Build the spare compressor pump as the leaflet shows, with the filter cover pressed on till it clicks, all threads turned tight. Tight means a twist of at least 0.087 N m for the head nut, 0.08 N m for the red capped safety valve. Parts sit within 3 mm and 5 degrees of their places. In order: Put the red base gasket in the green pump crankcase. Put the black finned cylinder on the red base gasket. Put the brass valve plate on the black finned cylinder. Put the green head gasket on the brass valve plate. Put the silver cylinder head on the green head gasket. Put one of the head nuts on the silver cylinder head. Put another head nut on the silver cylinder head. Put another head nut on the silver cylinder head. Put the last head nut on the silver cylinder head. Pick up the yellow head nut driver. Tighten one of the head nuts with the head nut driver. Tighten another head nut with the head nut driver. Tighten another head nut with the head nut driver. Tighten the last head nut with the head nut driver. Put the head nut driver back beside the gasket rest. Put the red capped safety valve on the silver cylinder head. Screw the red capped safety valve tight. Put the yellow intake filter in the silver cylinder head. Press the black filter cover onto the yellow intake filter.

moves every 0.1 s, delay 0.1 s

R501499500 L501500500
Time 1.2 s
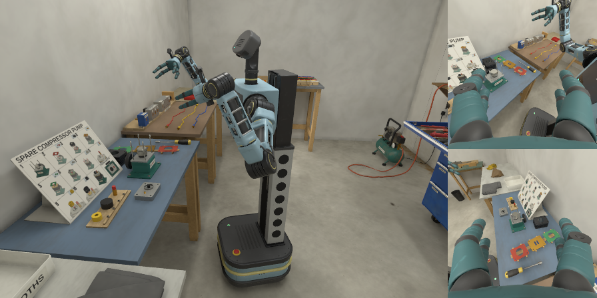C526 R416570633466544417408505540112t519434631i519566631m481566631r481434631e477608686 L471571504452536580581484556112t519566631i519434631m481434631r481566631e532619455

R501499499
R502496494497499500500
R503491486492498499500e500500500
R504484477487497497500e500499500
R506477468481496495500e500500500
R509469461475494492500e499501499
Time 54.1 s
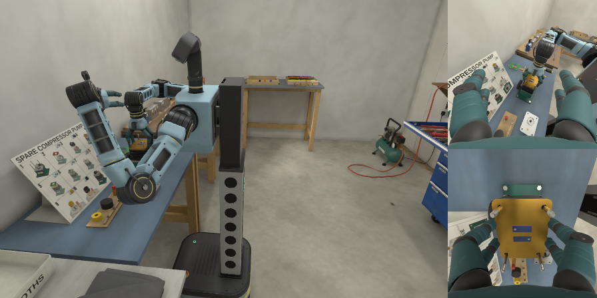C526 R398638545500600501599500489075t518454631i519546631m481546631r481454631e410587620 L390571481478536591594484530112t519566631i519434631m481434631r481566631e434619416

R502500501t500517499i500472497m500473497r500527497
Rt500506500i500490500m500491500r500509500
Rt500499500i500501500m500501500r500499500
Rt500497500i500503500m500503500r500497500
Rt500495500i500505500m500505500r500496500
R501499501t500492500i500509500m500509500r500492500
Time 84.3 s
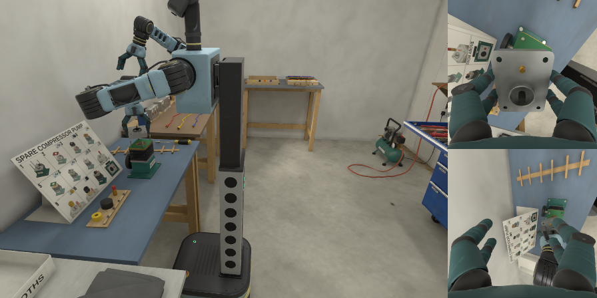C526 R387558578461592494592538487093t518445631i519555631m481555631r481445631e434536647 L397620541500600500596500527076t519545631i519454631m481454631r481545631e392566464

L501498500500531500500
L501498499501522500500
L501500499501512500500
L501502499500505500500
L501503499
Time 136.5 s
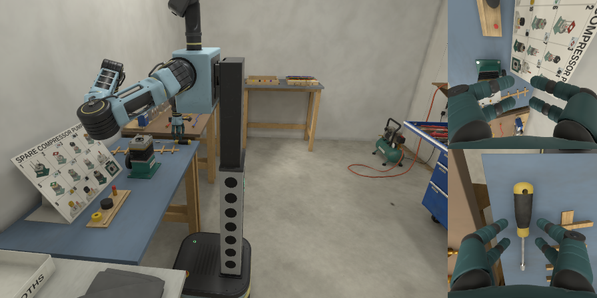C526 R428663631500600500489500401044t518470631i519530631m481530631r481471631e475554659 L378596506466593514406466497019t519518609i519482609m481482609r481518609e412568427

hold
R500506498
R500513498
R500518498
R501517498
R501514498499500500500
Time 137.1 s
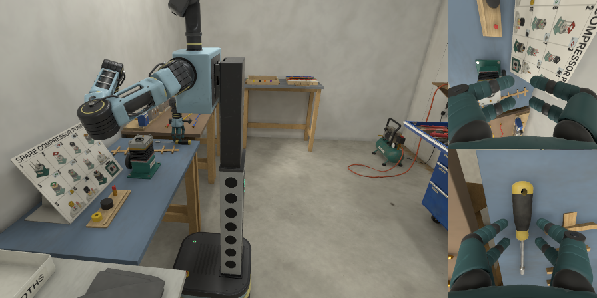C526 R428667630500600500489500401044t518470631i519530631m481530631r481471631e473557659 L378596506466593514406466497019t519518609i519482609m481482609r481518609e411568427

R501510499 L501499499
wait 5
R501500500
hold
hold
R501499500
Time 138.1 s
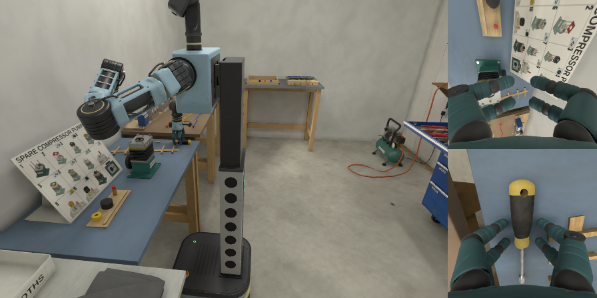C526 R428671630500600499489499401044t518470631i519530631m481530631r481471631e471559659 L378596506466593514406466497019t519518609i519482609m481482609r481518609e411568427

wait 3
Rt500512500i500488500m500488500r500511500
hold
Rt500512500i500488500m500488500r500512500
Rt500499500i500501500m500489500r500511500
Rt500508497i500487496m500490496r500509497
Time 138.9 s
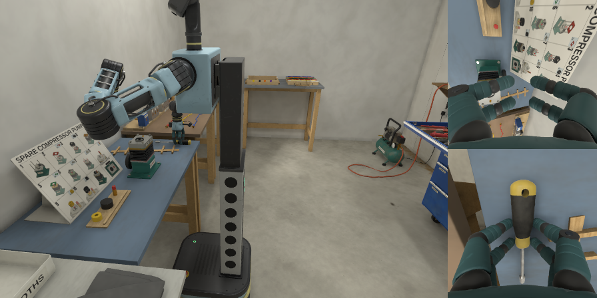C526 R428671630500600499489499401028t518479632i519523632m481520631r481480631e471559659 L378596506466593514406466497019t519518609i519482609m481482609r481518609e411568427

Rt500517493i500475490m500478490r500520491
Rt500523490i500467484m500470484r500529484
Rm500471485
R501497499t500521491
R501493499
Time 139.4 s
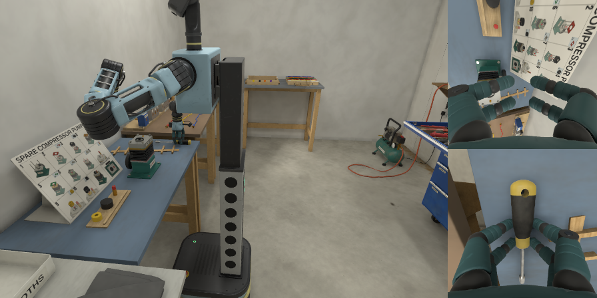C526 R428671630500600499489499401025t518480631i519521631m481518631r481482631e471559659 L378596506466593514406466497019t519518609i519482609m481482609r481518609e411568427

R500488499
R500482499
R500482499
hold
R501495499
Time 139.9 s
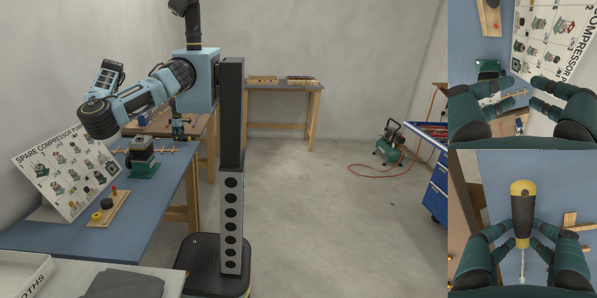C526 R428665630500600499489500401025t518480631i519521631m481518631r481482631e473556659 L378596506466593514406466497019t519518609i519482609m481482609r481518609e411568427

hold
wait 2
Lt500506507i500495507m500494507r500506507
Lt500519518i500480518m500480518r500520518
Lt500535521i500463521m500463521r500537521
Lt500539514i500462515m500463515r500537515
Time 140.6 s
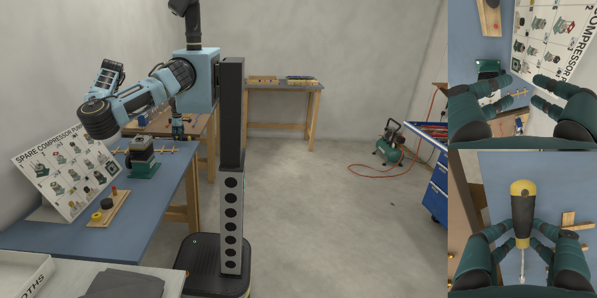C526 R428665630500600499489499401025t518480631i519521631m481518631r481482631e474556659 L378596506466593514406466497033t519526618i519476617m481476617r481524617e411568427

Lt500526504i500470505m500470505r500530505
Lt500513499
Lt500505499
hold
R500498498 L501499500500501500500t500495500i500506500m500506500r500493500
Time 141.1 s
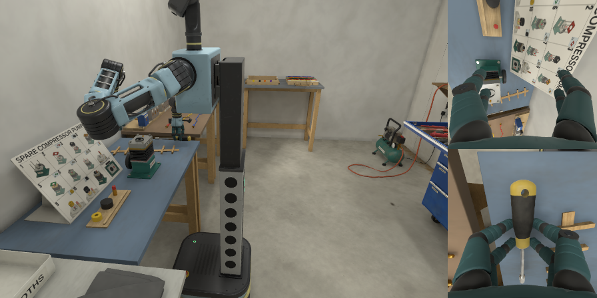C526 R428665630500600499489499401025t518480631i519521631m481518631r481482631e474556659 L378596506466593514406466497112t519566631i519434631m481434631r481566631e411568427

R495492493498504500500 L500496505500507500500t500488500i500513500m500512500r500487500
R490484487495508500500 L499491512499515499500t500488500i500512500m500512500r500488500
R483475479491514499500 L498486520499524499500t500489500i500511500m500511500r500489500
R477468472487518498500 L498482526499531500500t500488500i500511500m500511500r500488500
R471460466484523496500 L498478531500537501500t500488500i500511500m500511500r500488500
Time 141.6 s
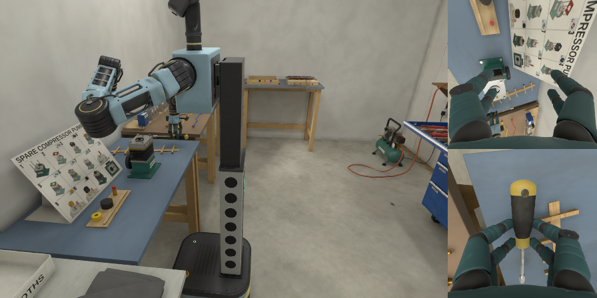C526 R424659625501600492477492403025t518480631i519521631m481518631r481482631e474555659 L378592512470594519407467517086t519551631i519449631m481448631r481551631e409568430

R467455461482525495500 L497476534501541502500t500489500i500511500m500511500r500489500
R465451457481527493500 L497475536503542503500t500488500i500511500m500511500r500489500
R464450456481527491500 L497475536504542505500t500488500i500511500m500511500r500488500
R464450456481527490500 L497474537506542507500t500495500i500511500m500511500r500490500
R464450456481526488500 L497474537507542509500t500496500i500505500m500505500r500495500
